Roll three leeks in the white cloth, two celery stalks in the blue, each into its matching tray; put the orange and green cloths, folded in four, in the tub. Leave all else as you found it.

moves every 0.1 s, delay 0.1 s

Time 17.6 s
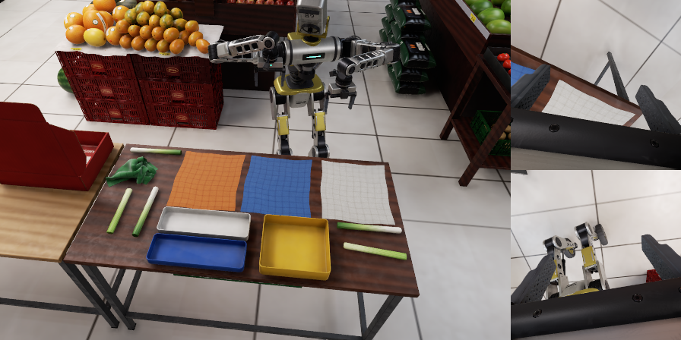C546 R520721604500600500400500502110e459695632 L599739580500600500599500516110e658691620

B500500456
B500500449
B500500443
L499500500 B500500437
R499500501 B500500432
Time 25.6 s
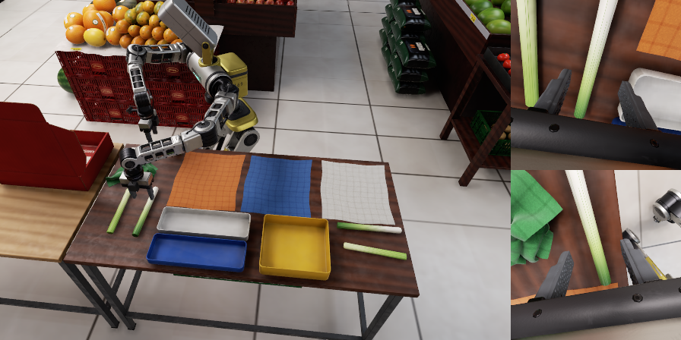C546 R383768560500600500510500599061e365698628 L392768470500600500599500489061e456709501

hold
hold
R500500500
hold
R500505499500500500496 L499504500500500500496
R499513498 L498512500500501500500
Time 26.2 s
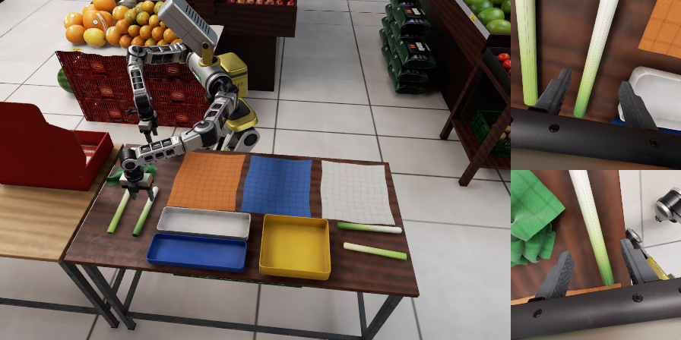C546 R383768560500600500510500599061e364698628 L392768470500600500599500489061e456710501

R499521498500499500496e502507494 L497521500500502500492
R499527497e502512493 L497528499500502501500
R499529498500499500500e501515494 L498529499
R500527499e501514495 L499527500500501500500
R500521500e501512495 L500522501
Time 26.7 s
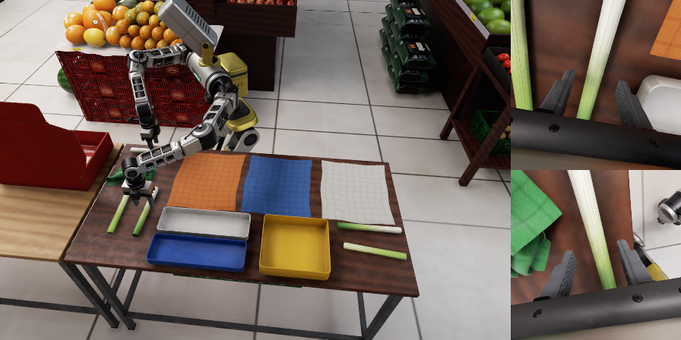C546 R383781558500600500509500600053e365705625 L390781470500600500599500487053e454715501

R500516500 L501517500
R500511500 L500510500
hold
L500500500
hold
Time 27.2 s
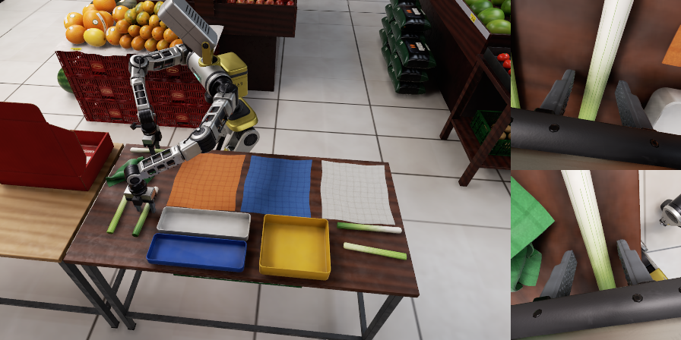C546 R383787558500600500509500600053e365708624 L390787470500600500599500486053e454717502

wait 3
R499500500 L499500500
hold
L499500500
hold
hold
R500500500500500500460 L500500500500500500460
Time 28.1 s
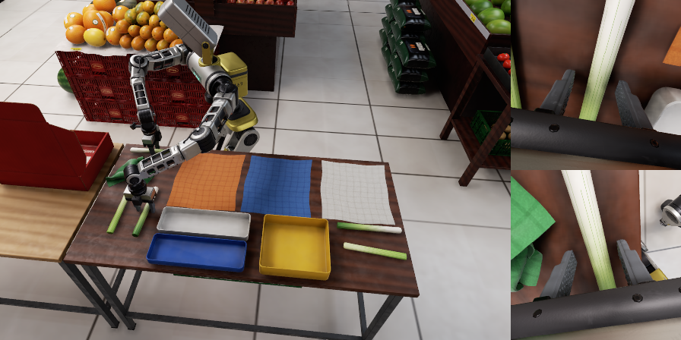C546 R382787558500600500509500600053e365708624 L390787470500600500599500486053e453717502

R500500500500500500460 L500500500500500500460
R500500500500500500460 L500500500500500500460
R500500500500500500490 L500500500500500500490
R500500500500500500490 L500500500500500500490
R500500500500500500490 L500500500500500500490
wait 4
R500487500 L500487500
R500473500 L500473500
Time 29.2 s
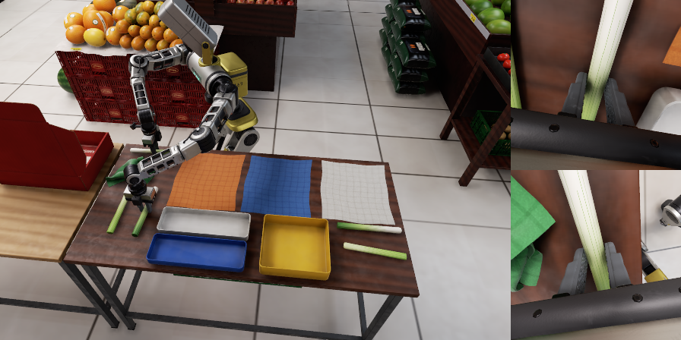C546 R382787558500600500509500600024e365708624 L390787470500600500599500486024e453717502

R500460502 L500460501
R500454503 L501455502
R499459504500504500500 L501459503501497500500
R498469506501509500500 L501469506501494500500
R497479508501514500500 L502479509500491499500
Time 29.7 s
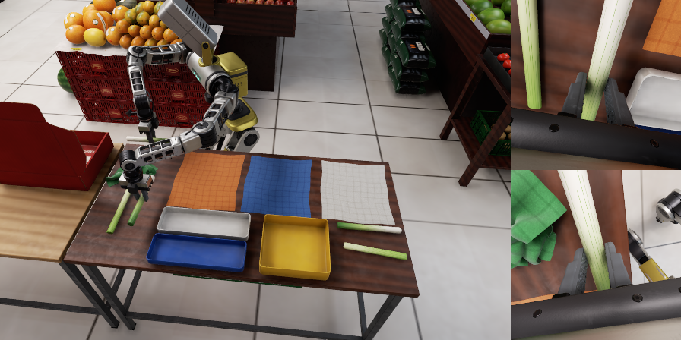C546 R382767560500600499511501599024e365697628 L390767471499600500599501488024e456709501

R496485511500517500500 L503484513500490499500e508489500
R494487514500517500500 L503487519500489500500
R492489517500517500500 L504489523500489500500
R491490520500517500500 L505490527500489500500
R490491523500517500500 L506491531501489500500
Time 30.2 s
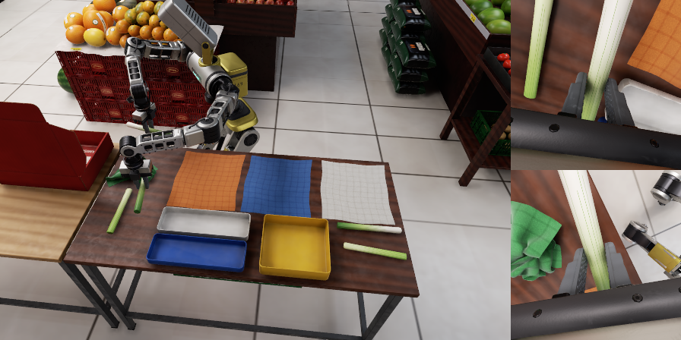C546 R379758566500600500540500592024e362690635 L392758479500600500600500507024e461705501

R488491526500517500500e493487526 L506492536501490500500
R486493529501517500500e494487527 L507493540500490500500
R485494532501517500500 L508493544500489500500
R485495534500517500500 L509494546501489500500
R485496534500517500500 L509496548501490499500
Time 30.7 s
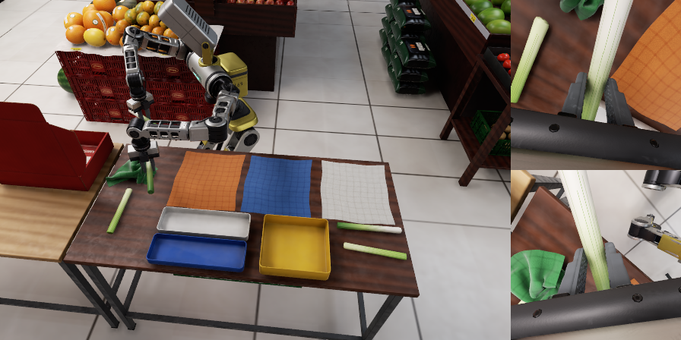C546 R372754583500600500570500571024e357683654 L396754502500600500596501529024e469703500

R484497534501516500500 L508497548501490499500
R485498531501513500500 L507498544501491500500
R487498527500511500500 L507498539501493500500e498494501
R490499521500508500500 L506499530500495500500e496492502
R493499515500506500500 L504500521500496500500
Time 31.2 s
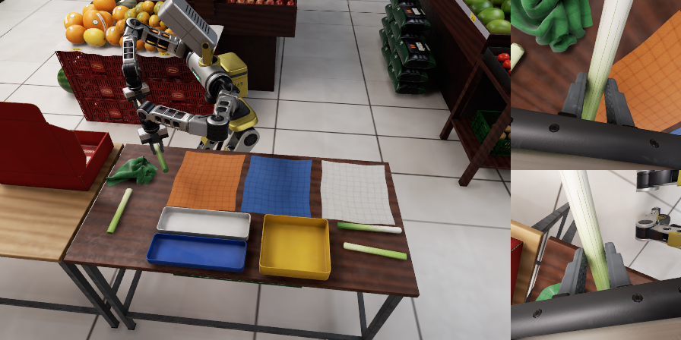C546 R364753599500600500585500552024e355683669 L400753524500600500590500543024e468701500

R496500508 L502500511
L500499504
hold
hold
hold
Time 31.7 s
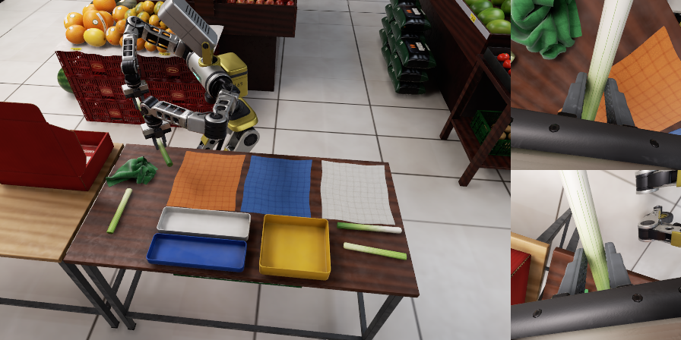C546 R362753603500600500588500547024e355683673 L401753530500600500588500547024e467700501

B497500500
B491500500
R501499501 B484500500
B477500500
B470500500
B464500500
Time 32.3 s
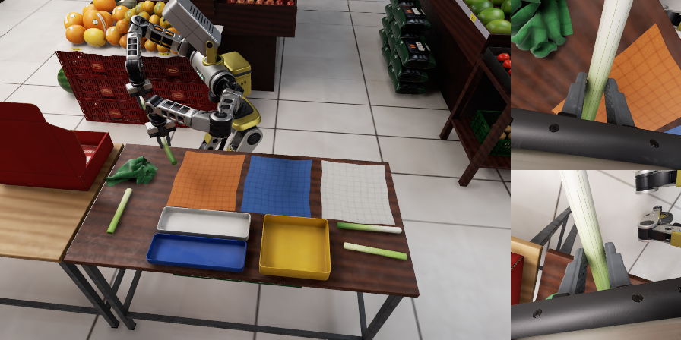C546 R368753606500600500588500547024e361683676 L406753533500600500588500547024e473700504

B459500500
B454500500
B449500501
B444500501
B440500500
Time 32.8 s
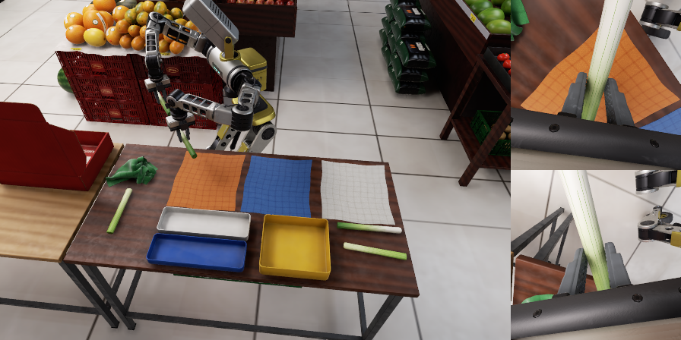C546 R389753617500600500588500548024e382683687 L428753544500600500588500547024e494700515

B436500500
B434500500
B432500500
B430500500
B428500501
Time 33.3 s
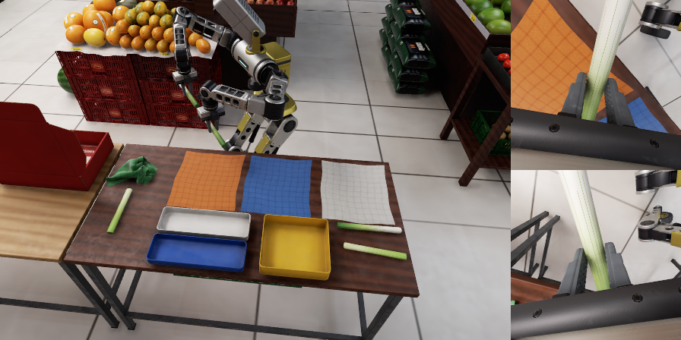C546 R420753633500600500588500548024e413683703 L459753560500600500588500547024e525700531

B428500501
B429500500
B430500500
B431500500
B433500500
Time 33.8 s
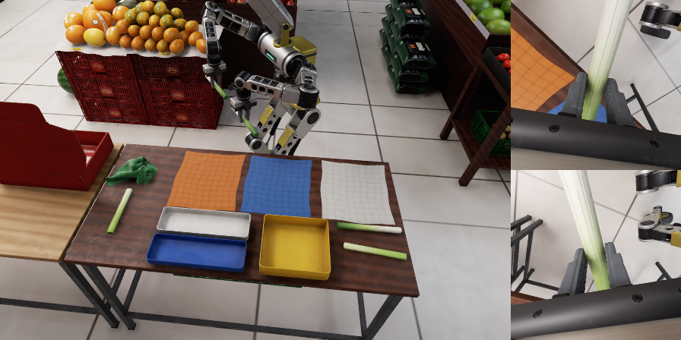C546 R459753653500600500588500548024e455683725 L498753581500600500588500547024e567700553

B436500500
B439500501
B443500501
B447500500
B452500500
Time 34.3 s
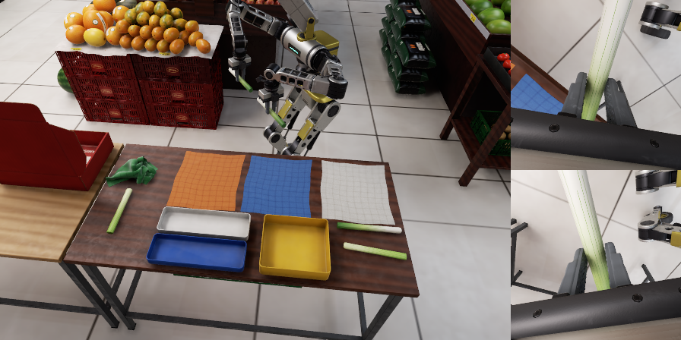C546 R489753669500600500588500548024e484683741 L528753596500600500588500547024e597700569

B458500500
B464500500
B469500500
B475500500
B482500500
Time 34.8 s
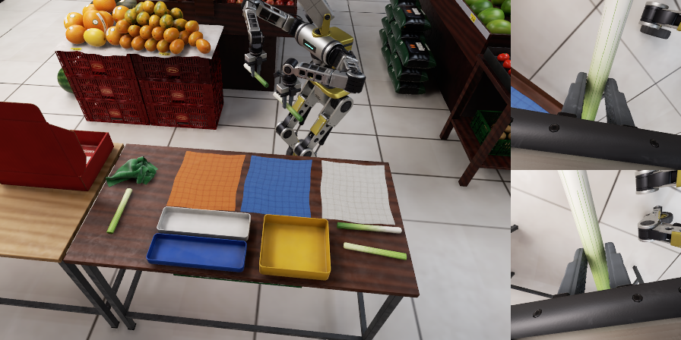C546 R506753678500600500588500548024e499683748 L545753605500600500588500547024e611700576

B489500500
hold
B499500505
B500500513
B500500523
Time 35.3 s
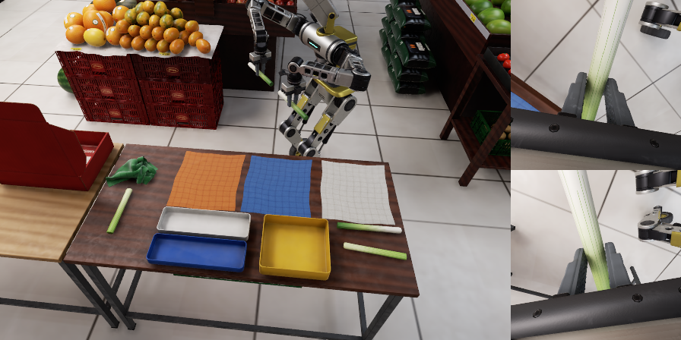C546 R511753680500600500587500549024e503683749 L551753607500600500588500548024e618700579

R501499499 L501500499 B500500532
B500500541
B500500550
B499500557
R500500499 L501499500 B499500563
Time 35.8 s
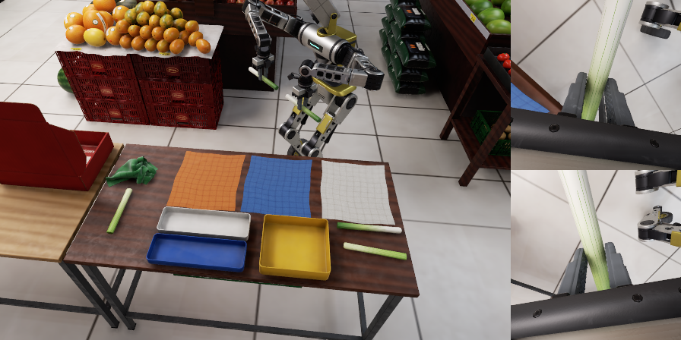C546 R515753667500600500580500560024e498683736 L564753601500600500581500559024e634700581

B500500569
B500500574
L500500500 B500500577
B500500578
B500500579
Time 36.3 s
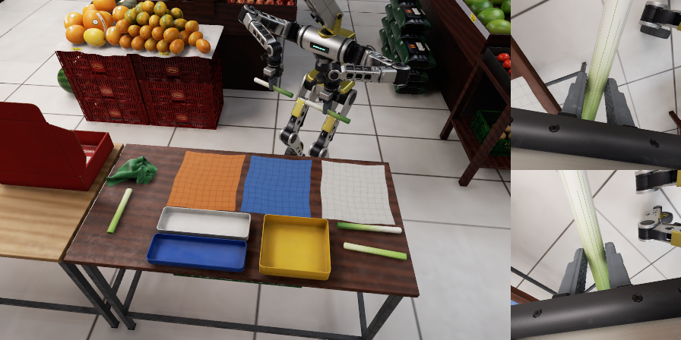C546 R531753642500600500559500581024e495683698 L598753593500600500560500580024e674700597

B500500579
B500500578
B500500574
B500500570
B500500565
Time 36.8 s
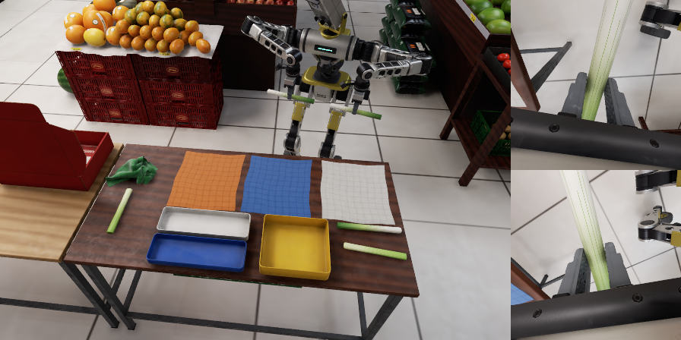C546 R552753624500600500535500594024e500683672 L629753594500600500536500593024e698700616

B500500559
B500500551
B500500543
L499500500 B500500535
R499500501 B500500526
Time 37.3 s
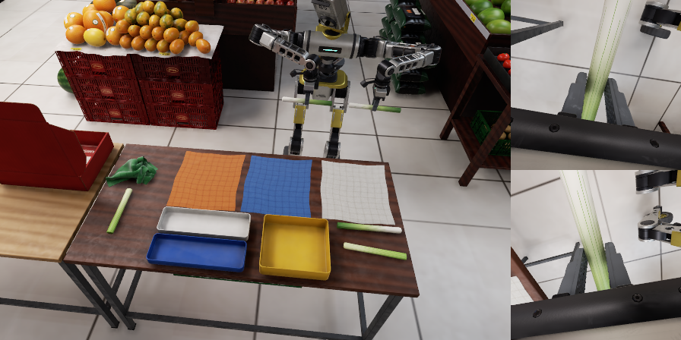C546 R571753614500600500515500599024e510683650 L652753602499600500516500599024e715700637

B500500516
L499499500
B505500501
B513500500
B522500500
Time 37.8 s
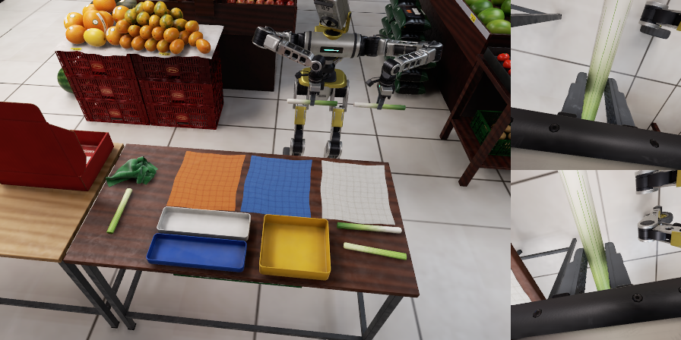C546 R575753611500600500509500600024e513683642 L657752603500600500510500599024e718700640

B530500500
L500500499 B538500500
B546500500
B552500500
B557500501
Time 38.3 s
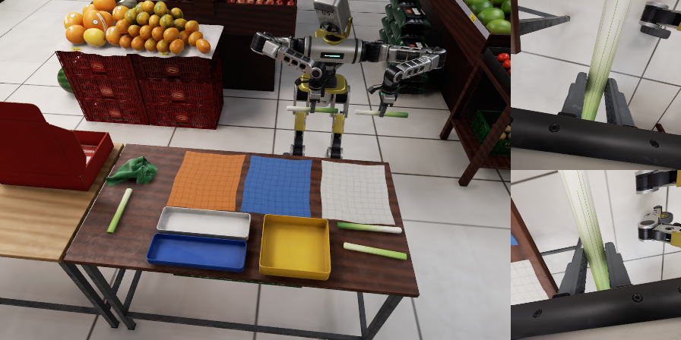C546 R573753594500600500509500600024e511683626 L655752586500600500510500599024e716700624

B562500501
B565500500
B567500500
B568500501
B568500501
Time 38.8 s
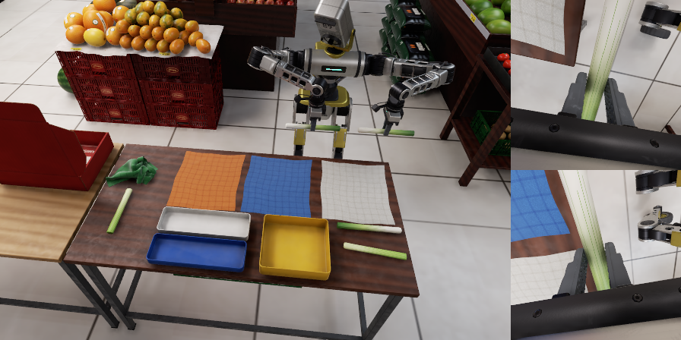C546 R570753559500600500509500600024e507683592 L652753551500600500510500599024e713700590

B567500500
B565500500
B561500500
B556500500
B551500500
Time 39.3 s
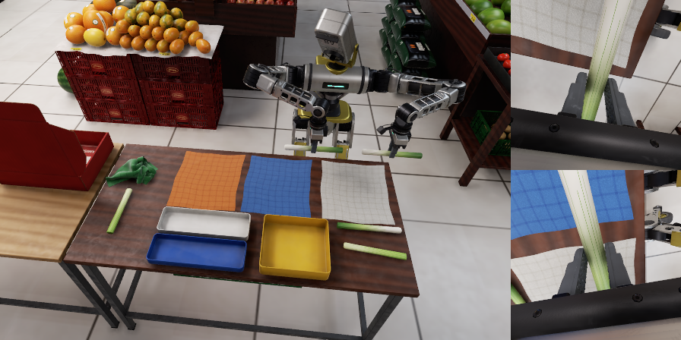C546 R566753523500600500509500600024e504683556 L649753515500600500510500600024e709700554

B544500501
B537500501
B529500500
B520500500
B511500500
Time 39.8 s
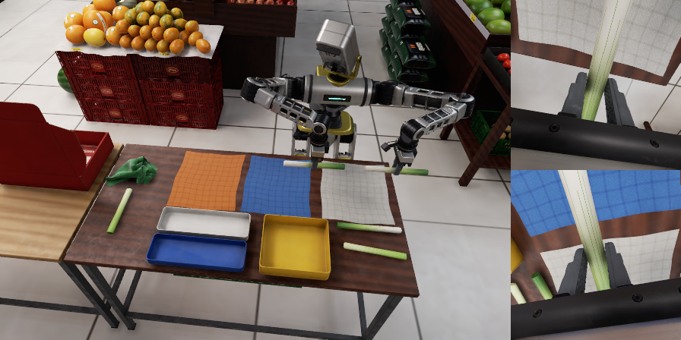C546 R564753499500600500509500600024e501683531 L646753491500600500510500600024e707700529

hold
hold
R493500503 L492506500 B500500500
R486501506 L483513498
R481503508 L475520497
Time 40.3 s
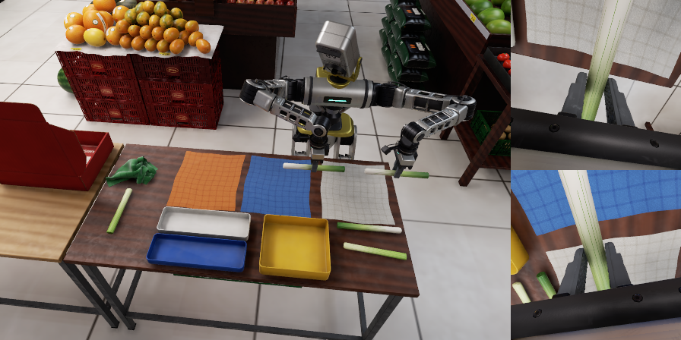C546 R563753498500600500509500600024e500683530 L645754489499600500510500600024e706700528

R479503509500501500500 L471523497
R480503509 L470525497
R483504508 L469525498
R487504506 L469525499
R490504505500501500500 L468524499e472505480
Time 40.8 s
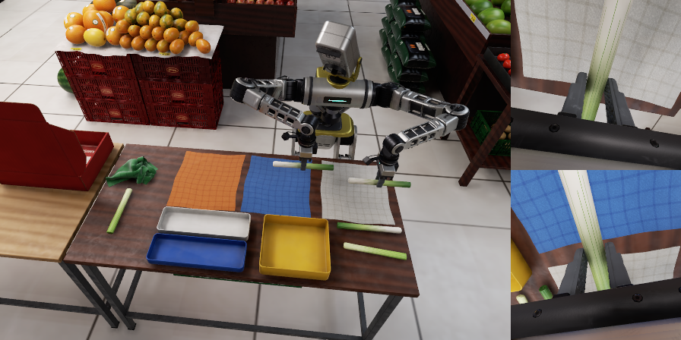C546 R552755502500600500510500600024e490686538 L628768488500600500510500600024e692704514

R493505505 L467522500
R494505504 L468521500499501500500
R496504503 L476522500
R498503501 L485523500
L493521501
